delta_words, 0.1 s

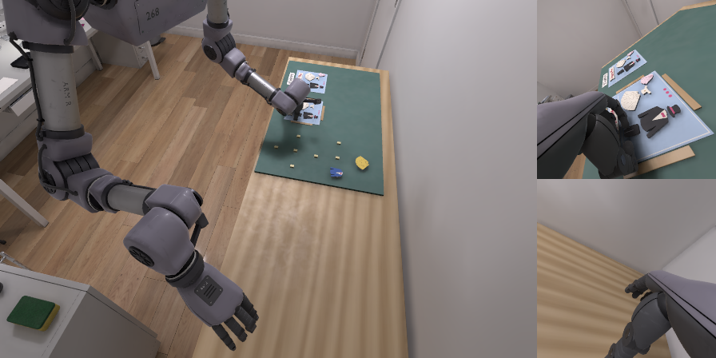R -64 614 161, 0 100 0, 84 0 -54, 96, tips 15 -12 123, 26 105 124, 5 106 125, -16 106 122, -40 102 103. L 140 824 984, 0 100 0, -4 0 -100, 10, tips 16 -28 108, 22 -64 109, 5 -44 74, -11 -40 66, -27 -38 60. Base. Camera 1654, 2 79 61, 100 -3 0

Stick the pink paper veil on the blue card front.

Rt500500500 L right 1 up 7 away 2 close 4t500497500i500503500m500500500r500500500l500500500 B500500500
